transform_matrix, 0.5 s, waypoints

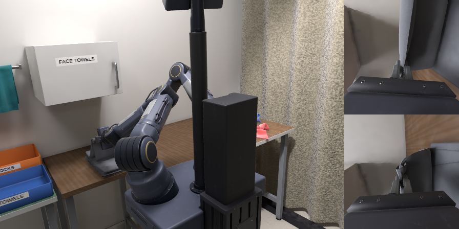R 656 -58 166, 95 2 -33, -33 0 -95, 8. L 653 122 165, 95 2 -32, -32 0 -95, 8. Base. Camera -656 548 665, 79 -55 -28, -58 -81 -6
right matrix: 0.018 -0.326 0.945 0.656 -1.000 -0.001 0.019 -0.058 -0.005 -0.945 -0.326 0.166; gripper: 0.008
left matrix: 0.015 -0.325 0.946 0.653 -1.000 0.002 0.017 0.122 -0.008 -0.946 -0.325 0.165; gripper: 0.008
base: 0.000 0.000 0.000

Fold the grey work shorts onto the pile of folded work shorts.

right matrix: 0.019 -0.405 0.914 0.619 -1.000 -0.004 0.019 -0.059 -0.004 -0.914 -0.405 0.128; gripper: 0.005
left matrix: 0.014 -0.407 0.913 0.615 -1.000 -0.001 0.015 0.123 -0.005 -0.914 -0.407 0.127; gripper: 0.005
